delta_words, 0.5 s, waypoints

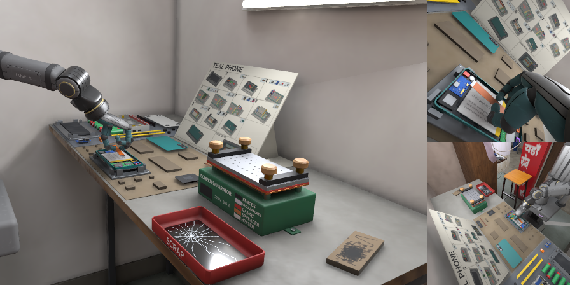R -243 314 1015, 0 100 0, 91 0 41, 1, tips 15 29 90, 16 48 92, 5 36 58. Base. Camera 353, 1 26 96, 100 -4 0

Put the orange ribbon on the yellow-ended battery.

R left 6 down 9 away 2 tipaway 0 close 1t501501499i501498499m500500501 B500500500
